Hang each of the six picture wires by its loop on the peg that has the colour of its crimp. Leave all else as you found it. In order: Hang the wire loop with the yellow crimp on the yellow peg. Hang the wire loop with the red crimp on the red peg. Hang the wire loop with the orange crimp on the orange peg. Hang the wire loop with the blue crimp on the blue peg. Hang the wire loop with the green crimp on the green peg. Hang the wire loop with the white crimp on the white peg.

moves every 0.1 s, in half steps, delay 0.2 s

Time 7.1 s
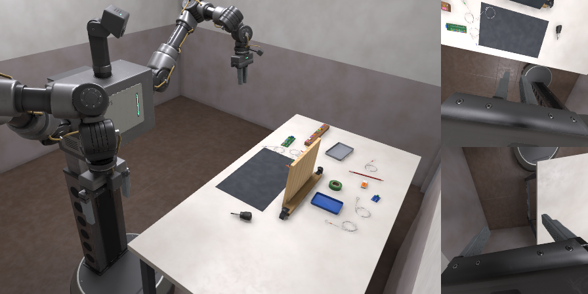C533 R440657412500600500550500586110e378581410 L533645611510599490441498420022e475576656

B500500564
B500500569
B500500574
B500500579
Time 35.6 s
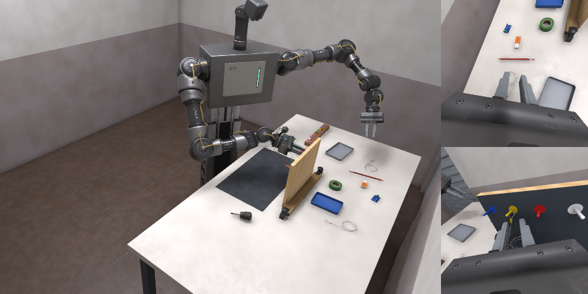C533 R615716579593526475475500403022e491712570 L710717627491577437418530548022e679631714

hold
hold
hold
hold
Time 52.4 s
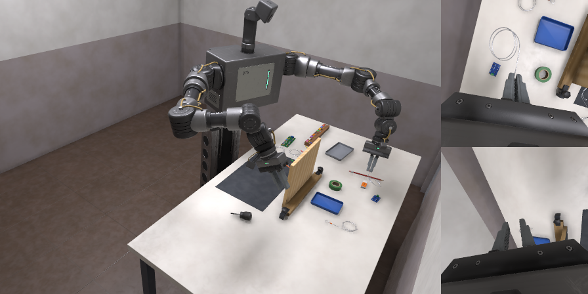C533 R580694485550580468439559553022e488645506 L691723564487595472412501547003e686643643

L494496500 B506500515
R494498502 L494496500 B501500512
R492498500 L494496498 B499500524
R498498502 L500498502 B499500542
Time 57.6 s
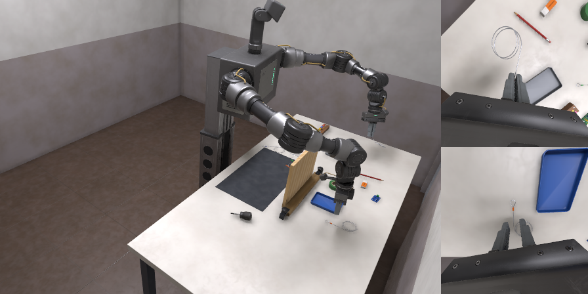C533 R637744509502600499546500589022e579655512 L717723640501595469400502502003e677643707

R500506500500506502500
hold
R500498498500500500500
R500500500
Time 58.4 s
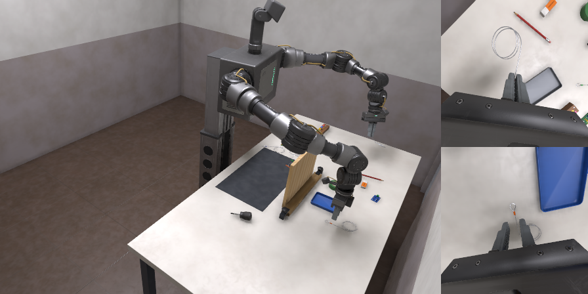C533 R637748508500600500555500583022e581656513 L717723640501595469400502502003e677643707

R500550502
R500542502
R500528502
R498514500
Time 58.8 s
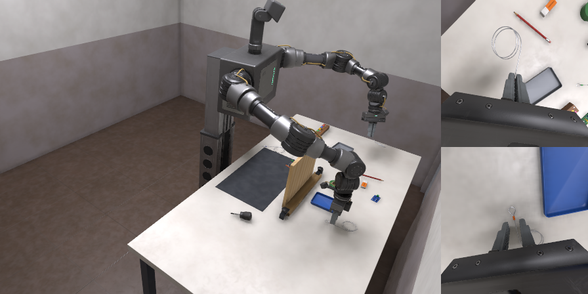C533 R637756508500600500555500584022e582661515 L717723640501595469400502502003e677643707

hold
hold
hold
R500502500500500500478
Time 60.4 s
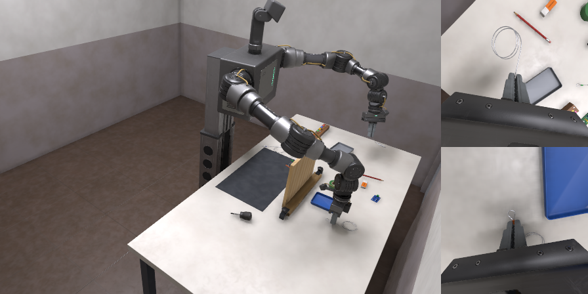C533 R637755509500600500554500584003e582660515 L717723640501595469400502502003e677643707

R463412430483412473500e384432425
R458418412475406471500e373442432
R460424406467408472500
R460428404459412476500
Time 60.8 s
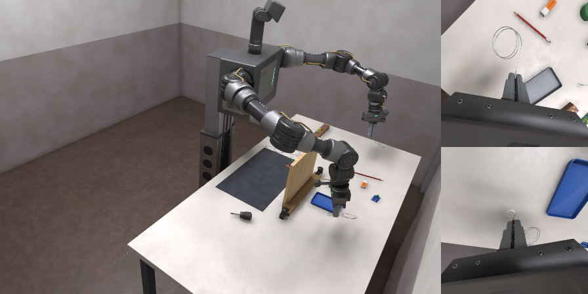C533 R631736498519598494503505600003e559644498 L717723640501595469400502502003e677642707

R465426401451414478500
R469430401445418481500
R474434403439422483500
R478432403431424487500e410482494
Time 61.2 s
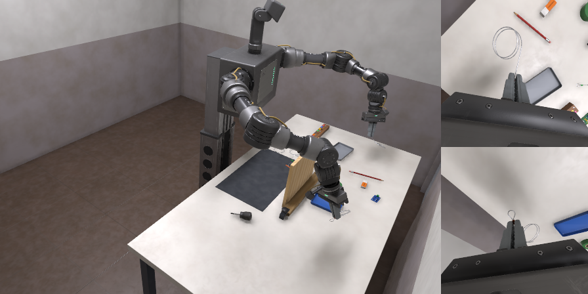C533 R624721478541590485449537578003e535638491 L717723640501595469400502502003e677643707

R480432407427428489500
R482434415428436491500 L500500500
R483440425432446493500
R485450441444458495500
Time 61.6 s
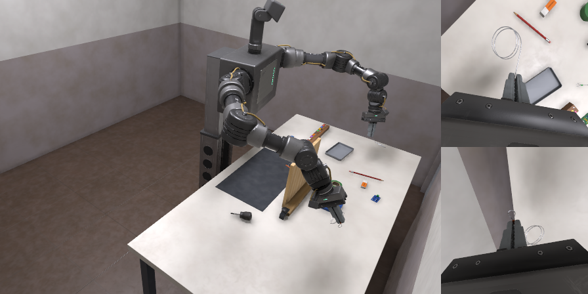C533 R620709461558577474428564528003e522636490 L717723640501595469400502502003e677643707

R488464459458470496500
R493478476474484497500
R497488488486492499500
R500494496494496500500
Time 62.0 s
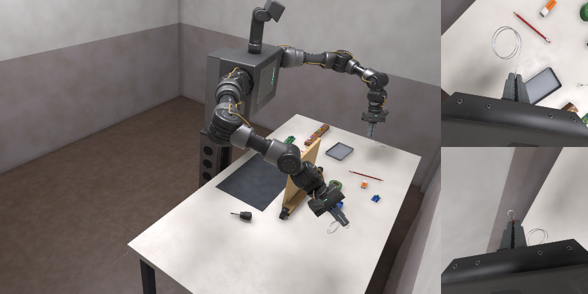C533 R617699449570563466429568480003e511637491 L717723640501595469400502502003e677643707

hold
hold
hold
hold
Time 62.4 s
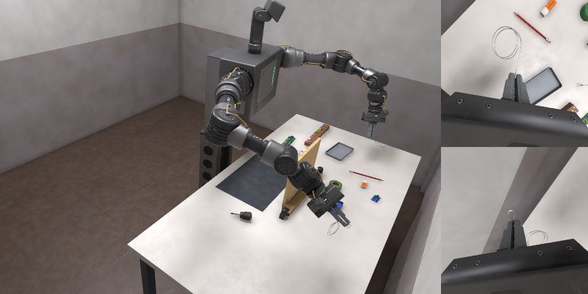C533 R617698447572560464431566472003e510637491 L717723640501595469400502502003e677643707

hold
hold
hold
R500500500
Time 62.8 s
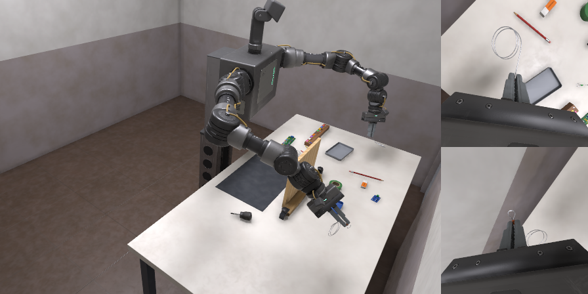C533 R617698447572560464431567473003e510637491 L717723640501595469400502502003e677643707

hold
hold
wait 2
B496500500
B487500500
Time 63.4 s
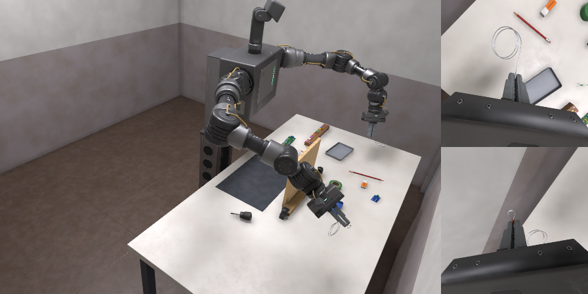C533 R617698447572560464431567473003e510637491 L717723640501595469400502502003e677643707

B474500501
B461500501
B450500501
B442500500
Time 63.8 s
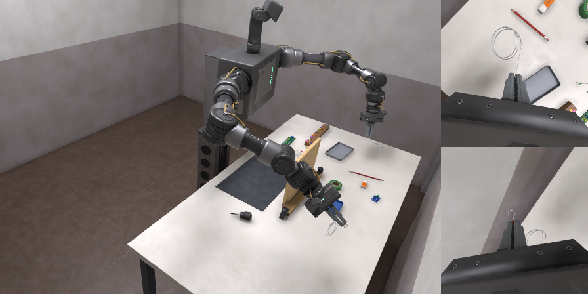C533 R613699449571561465430566473003e505637494 L713724642500595470400501502003e673643709

B437500501
B435500501
B437500501
B442500501
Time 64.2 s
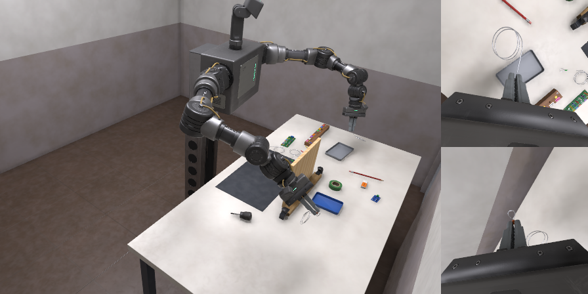C533 R589698463572560465431567472003e479637508 L689723656501595469400502502003e645643724

B449500501
B458500501
B471500500
B484500500
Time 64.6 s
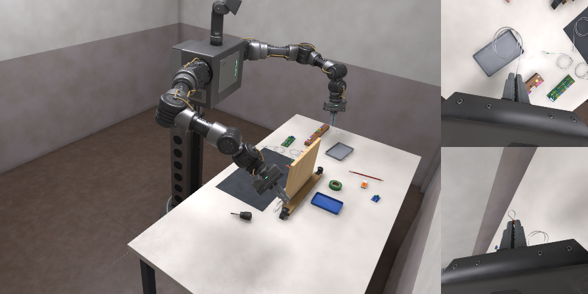C533 R570697474572560465431567472003e463637516 L669723667501595469400502502003e629643733

hold
hold
hold
hold
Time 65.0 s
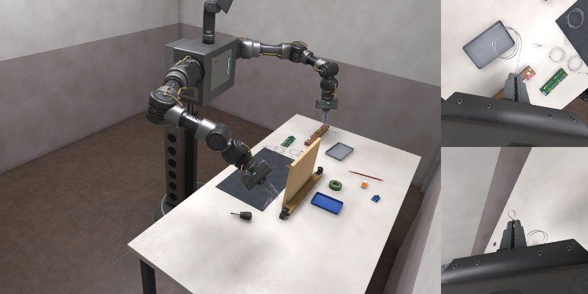C533 R563697477572560465431567472003e456637520 L662723671501595469400502502003e622643737

hold
hold
hold
hold
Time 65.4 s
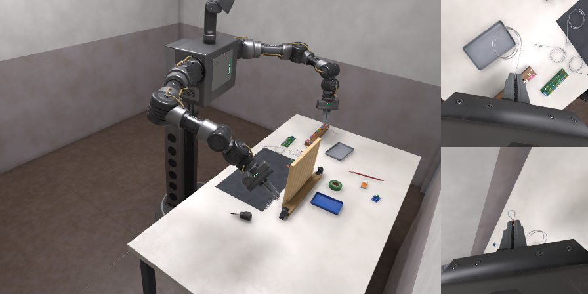C533 R563698477572560465431567472003e456637520 L663723671501595469400502502003e622643737

hold
hold
hold
hold
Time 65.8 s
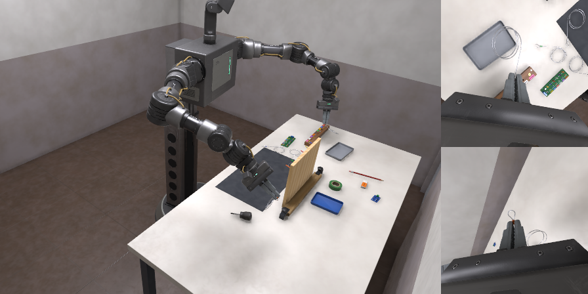C533 R563698477572560465431566472003e456637520 L663723670501595469400502502003e622643737

hold
hold
R501506522494498498500
R500512548486494499500
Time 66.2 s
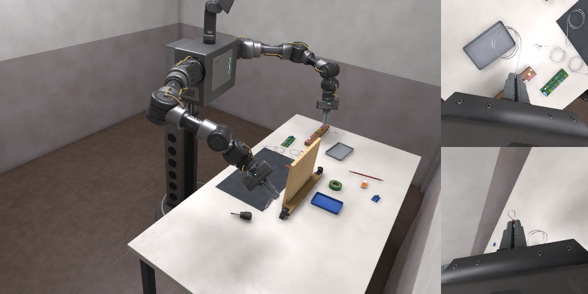C533 R563698477572560465431567472003e456637520 L663723670501595469400502502003e622643737

R494524582468486497500
R487534609452478496500
R486538627442476497500
R490534633442476499500
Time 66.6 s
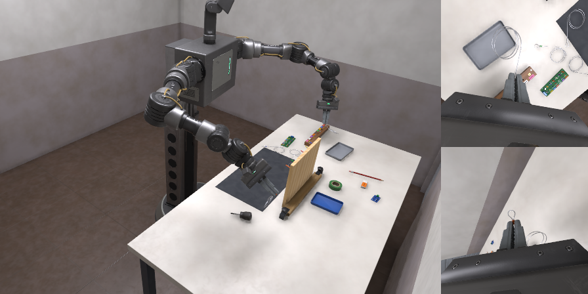C533 R563700485574556462433564462003e453639520 L663723670501595469400502502003e622643737

R502528630446478500500
R516524627452480502500
R530520623456480506500
R537518618460482508500
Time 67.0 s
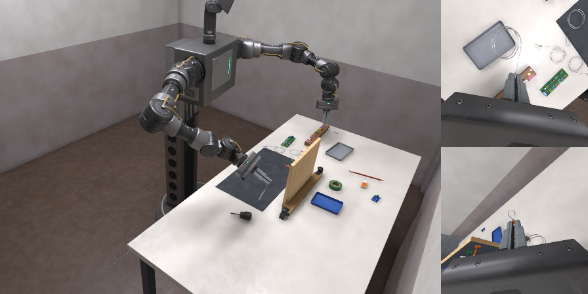C533 R561707511581539456442543431003e451647521 L662723670501595469400502502003e622643737

R545514610464482508500
R551514598466484506500
R552510576470486505500
R544508550474490503500
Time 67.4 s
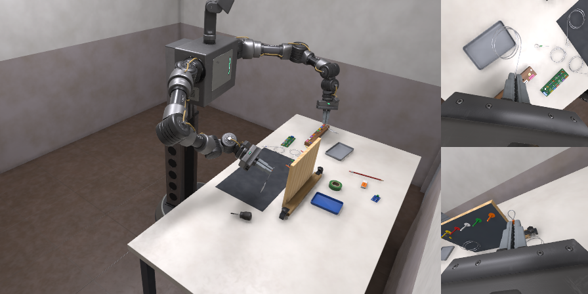C533 R569711536585531458451516414003e473666523 L663723670501595469400502502003e622643737

R531504523482494503500
R518502507488496501500e510518508
R508500500
hold
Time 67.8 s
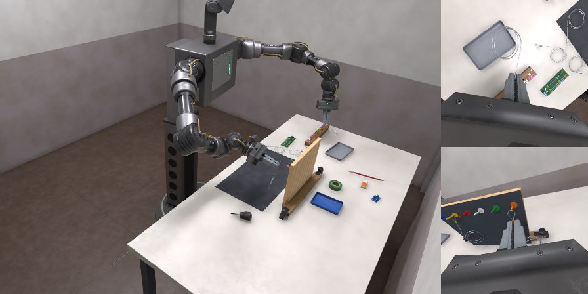C533 R577712545587527459457502410003e481673526 L663723670501595469400502502003e622643737

hold
hold
hold
hold
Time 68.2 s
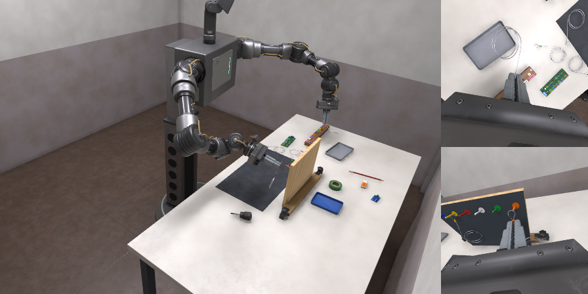C533 R578712545587526459457500410003e481674526 L663723670501595469400502502003e622643737

hold
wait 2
R512502491
R521506485
R527508481
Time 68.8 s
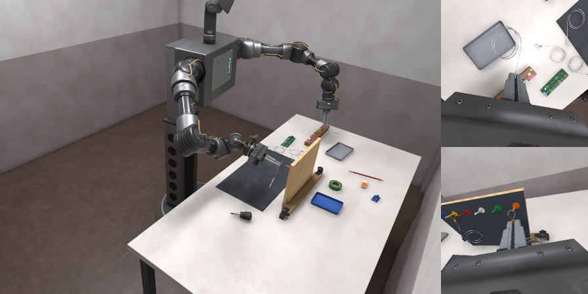C533 R578712545587526459457500410003e481674526 L663723670501595469400502502003e622643737

R527510481
R525508481
R521508485
R514508489
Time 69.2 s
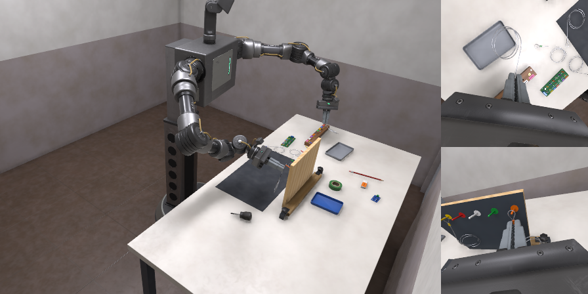C533 R583714542587526459457500410003e483672526 L663723670501595469400502502003e622643737

R506508496500500500519
hold
hold
hold
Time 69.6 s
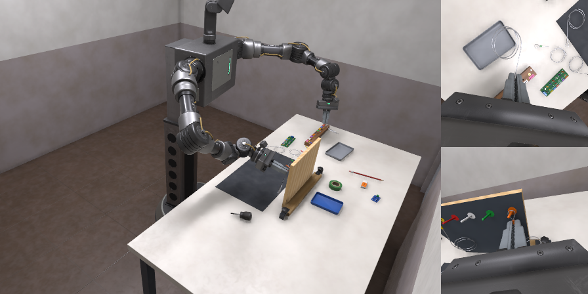C533 R586715539587526459457500410003e484671526 L663723670501595469400502502003e622643737

R500500500
hold
hold
hold
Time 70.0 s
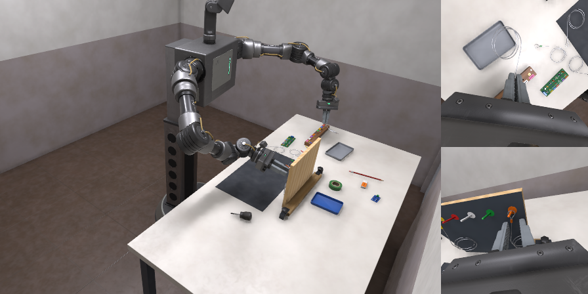C533 R586716539587526459457500410022e484671526 L663723670501595469400502502003e622643737

hold
hold
hold
hold
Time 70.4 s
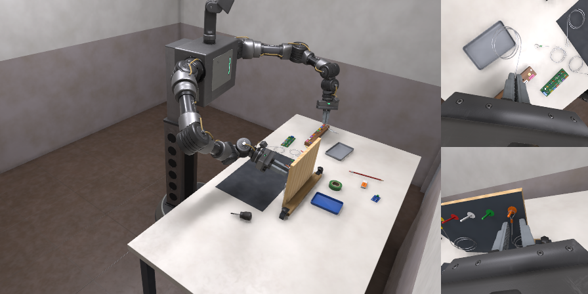C533 R586716539587526459457500410022e484671526 L663723670501595469400502502003e622643737

hold
hold
hold
hold
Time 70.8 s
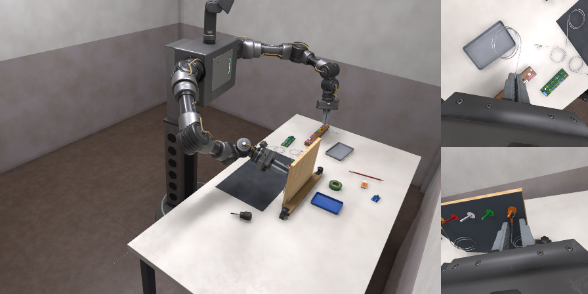C533 R586716539587526459457500410022e484671526 L663723670501595469400502502003e622643737

hold
R483494513 L487498483498512494500
R463490526498498502540 L472496459493528484500
R441498525496498506540e472508497 L451494430487550471500
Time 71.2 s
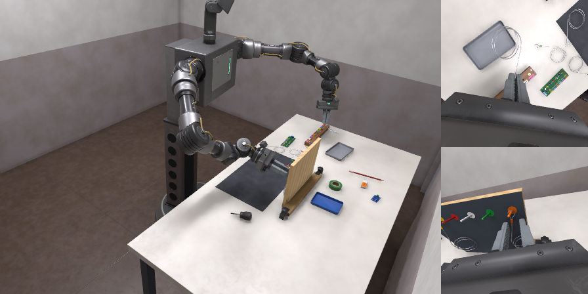C533 R586716539587526459457500410022e484671526 L663723670501595469400502502003e622643737

R428512507492496508540e458502494 L436490413480566461500
R411536482489494515540 L425490401478576453500
R396552461485494519540 L423490397478576447500
R388556451483496525540 L421488398479574441500e500518492
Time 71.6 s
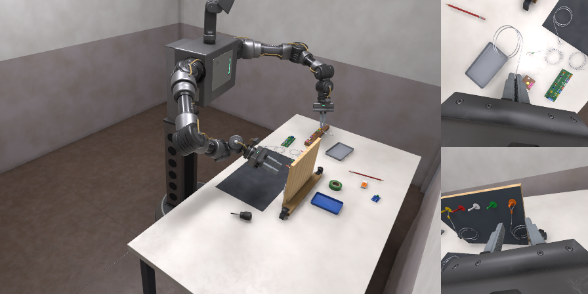C533 R576716543587528460459496409051e478672525 L655722658507592461407520531003e622644739

R392548457485498525530 L423486397479570437500e501514486
R410536468489500521500 L423486397483568431500
R437526479493500514500e444490505 L423488397487562427500
R463514488496500508500 L423486393488558422500
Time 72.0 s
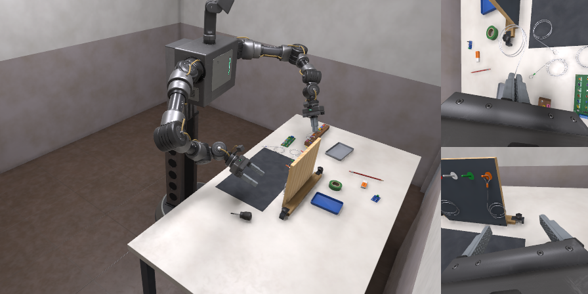C533 R554726535583536459463481409108e460668523 L639720638517580443448557564003e622647737

R480510493 L421486392492554418500
R492504496500500502500 L421488390496548414500
L423484385500542410500e483528387
L423486385504536410500e474514369
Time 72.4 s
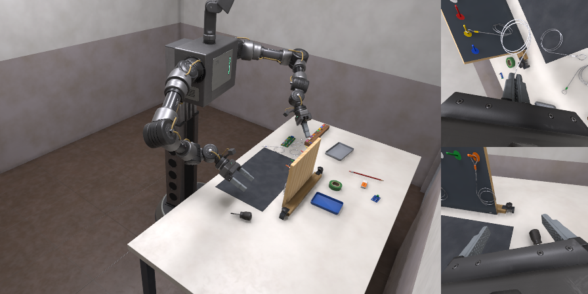C533 R545729532581541457465475410110e452666524 L624717617528564428512572568003e622652726

L425484385508532410500e461500354
L433486389510524411500e447486346
L443486399510518417500e435476349
L462490422509512436500e438472377
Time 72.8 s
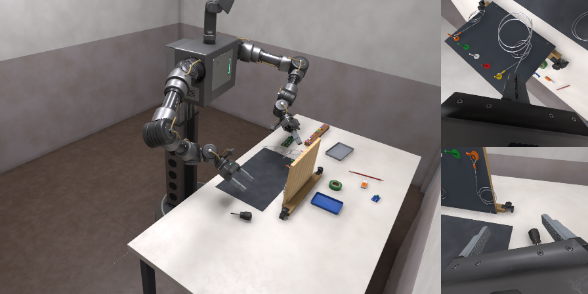C533 R545729531581541457465475410110e452666524 L609714594541544420567545559003e617655701

L480494447506508456500e452480416
L495496470503504474500e470488453
L501500488501502486500e483492475
L502498496e494494492
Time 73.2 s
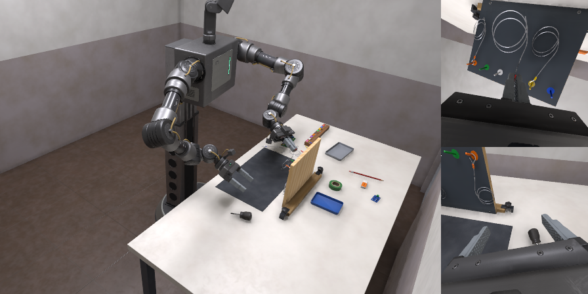C533 R545730531581541457465475410110e452666524 L600712578550528418585506553003e606650676

hold
hold
hold
hold
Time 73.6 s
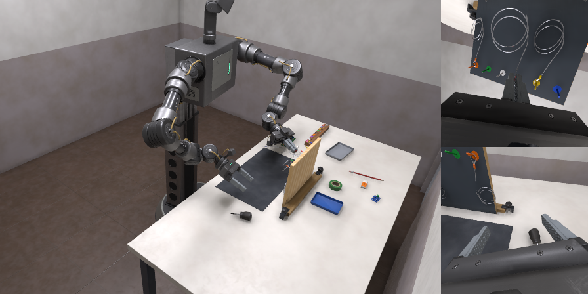C533 R545730531581541457465475410110e452666524 L600712576551526418585500552003e604650673

R500500502
hold
hold
L500500500
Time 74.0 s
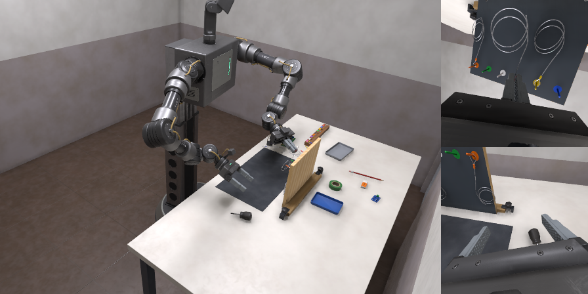C533 R545729532581541457465475410110e452666524 L600712576550526418585500552003e604650673

hold
hold
hold
L510504492
